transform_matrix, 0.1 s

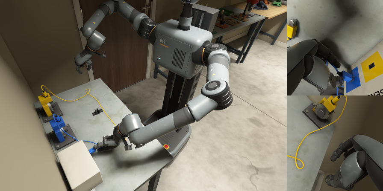R 450 -403 150, -12 -25 -96, 94 -33 -3, 19, tips 16 21 124, 26 71 125, 6 43 75, -13 40 67. L 692 22 49, 77 -56 -29, 39 7 92, 9, tips 17 -28 124, 25 -64 125, 6 -44 75, -13 -40 66. Base. Camera 881 416 769, -57 -45 -69, -65 75 5
right matrix: 0.313 0.942 -0.118 0.450 0.908 -0.334 -0.253 -0.403 -0.278 -0.028 -0.960 0.150; gripper: 0.019; thumb: 0.016 0.021 0.124; index: 0.026 0.071 0.125; middle: 0.006 0.043 0.075; ring: -0.013 0.040 0.067
left matrix: 0.498 0.391 0.774 0.692 0.824 0.065 -0.563 0.022 -0.271 0.918 -0.290 0.049; gripper: 0.009; thumb: 0.017 -0.028 0.124; index: 0.025 -0.064 0.125; middle: 0.006 -0.044 0.075; ring: -0.013 -0.040 0.066
base: 0.000 0.000 0.000

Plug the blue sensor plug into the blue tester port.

right matrix: 0.313 0.942 -0.118 0.449 0.908 -0.334 -0.253 -0.403 -0.278 -0.028 -0.960 0.150; gripper: 0.020; thumb: 0.017 0.021 0.124; ring: -0.013 0.040 0.066
left matrix: 0.492 0.397 0.775 0.690 0.827 0.067 -0.559 0.023 -0.274 0.915 -0.295 0.049; gripper: 0.003; thumb: 0.017 -0.033 0.124; index: 0.024 -0.060 0.125; ring: -0.013 -0.041 0.066
